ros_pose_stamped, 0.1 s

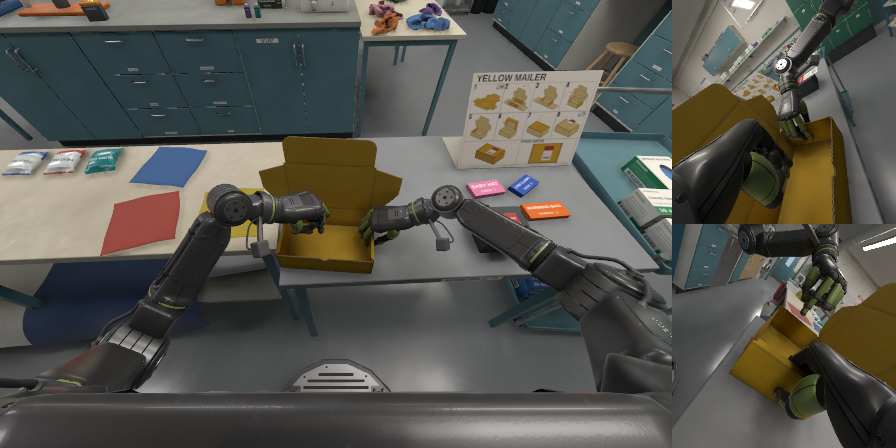R 461 -98 839, 1 29 -96, 5 96 29, 3, tips 17 39 122, 23 57 125, 3 58 124, -12 60 120, -27 61 109. L 440 38 930, 13 -28 -95, -39 87 -31, 0, tips 21 -44 80, 17 -47 124, 6 -43 74, -10 -40 66, -22 -38 60. Base. Head 0 54. Camera 96 -1 1430, 59 0 -81, 0 -100 0
right_pose: {position: {x: 0.4613, y: -0.0982, z: 0.8395}, orientation: {x: 0.025, y: 0.989, z: 0.147, w: 0.003}}
right_gripper: {position: 0.0035}
right_thumb: {thumb_x: 0.0168, thumb_y: 0.0390, thumb_z: 0.1219}
right_index: {index_x: 0.0226, index_y: 0.0574, index_z: 0.1247}
right_middle: {middle_x: 0.0031, middle_y: 0.0576, middle_z: 0.1240}
right_ring: {ring_x: -0.0122, ring_y: 0.0596, ring_z: 0.1200}
right_little: {little_x: -0.0274, little_y: 0.0612, little_z: 0.1086}
left_pose: {position: {x: 0.4403, y: 0.0381, z: 0.9300}, orientation: {x: -0.207, y: 0.966, z: -0.154, w: 0.032}}
left_gripper: {position: 0.0000}
left_thumb: {thumb_x: 0.0210, thumb_y: -0.0439, thumb_z: 0.0802}
left_index: {index_x: 0.0173, index_y: -0.0469, index_z: 0.1242}
left_middle: {middle_x: 0.0059, middle_y: -0.0435, middle_z: 0.0743}
left_ring: {ring_x: -0.0097, ring_y: -0.0400, ring_z: 0.0663}
left_little: {little_x: -0.0222, little_y: -0.0384, little_z: 0.0595}
base: {forward: 0.0000, left: 0.0000, turn_left: 0.000}
head: {pan: -0.001, tilt: 0.944}

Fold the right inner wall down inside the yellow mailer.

right_pose: {position: {x: 0.4607, y: -0.0985, z: 0.8328}, orientation: {x: 0.026, y: 0.989, z: 0.147, w: 0.002}}
right_gripper: {position: 0.0000}
right_thumb: {thumb_x: 0.0188, thumb_y: 0.0688, thumb_z: 0.1065}
right_index: {index_x: 0.0195, index_y: 0.0372, index_z: 0.1153}
right_middle: {middle_x: 0.0042, middle_y: 0.0479, middle_z: 0.1192}
right_ring: {ring_x: -0.0122, ring_y: 0.0567, ring_z: 0.1190}
right_little: {little_x: -0.0265, little_y: 0.0583, little_z: 0.1086}
left_pose: {position: {x: 0.4262, y: 0.0359, z: 0.9371}, orientation: {x: -0.282, y: 0.947, z: -0.150, w: 0.041}}
left_thumb: {thumb_x: 0.0217, thumb_y: -0.0447, thumb_z: 0.0805}
left_index: {index_x: 0.0172, index_y: -0.0476, index_z: 0.1242}
left_middle: {middle_x: 0.0059, middle_y: -0.0434, middle_z: 0.0746}
left_ring: {ring_x: -0.0100, ring_y: -0.0399, ring_z: 0.0662}
left_little: {little_x: -0.0220, little_y: -0.0380, little_z: 0.0600}
base: {forward: -0.0001, left: 0.0001, turn_left: 0.000}
